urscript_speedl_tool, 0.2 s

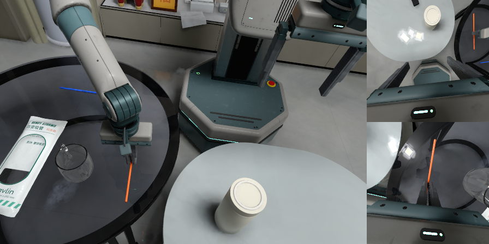R -101 663 363, 0 100 0, -100 0 -1, 6. L 273 334 385, 0 100 0, -99 0 11, 128. Camera 675, 7 78 62, 100 -9 0

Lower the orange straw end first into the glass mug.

speedl(in_tool([0.009, 0.004, -0.046, 0.01, -0.01, 0.09]), a=5) # right
rq_move(240) # right
speedl(in_tool([0.000, 0.000, 0.000, 0.00, 0.00, 0.00]), a=5) # left
rq_move(0) # left
